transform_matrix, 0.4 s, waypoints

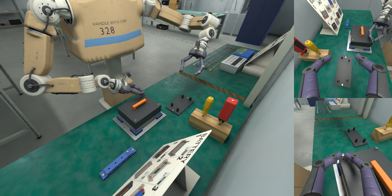R 273 2 119, 30 81 -50, 94 -34 1, 5, tips 0 -11 146, 0 11 146. L 440 201 243, 13 -76 -64, -98 -18 0, 62, tips 0 40 146, 0 -39 146. Base. Camera 738 -422 578, -55 55 -63, 70 71 2
right matrix: 0.160 0.940 0.301 0.273 0.471 -0.341 0.814 0.002 0.868 0.012 -0.497 0.119; gripper: 0.005; thumb: 0.000 -0.011 0.146; index: 0.000 0.011 0.146
left matrix: 0.114 -0.984 0.133 0.440 -0.631 -0.175 -0.756 0.201 0.768 0.002 -0.641 0.243; gripper: 0.062; thumb: 0.000 0.040 0.146; index: 0.000 -0.039 0.146
base: 0.000 0.000 0.000

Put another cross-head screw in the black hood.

right matrix: 0.160 0.940 0.301 0.274 0.471 -0.341 0.814 0.002 0.868 0.012 -0.497 0.115; gripper: 0.000; thumb: 0.000 -0.008 0.145; index: 0.000 0.007 0.145
left matrix: 0.114 -0.984 0.133 0.440 -0.631 -0.175 -0.756 0.202 0.767 0.002 -0.641 0.243
base: 0.000 0.000 0.001
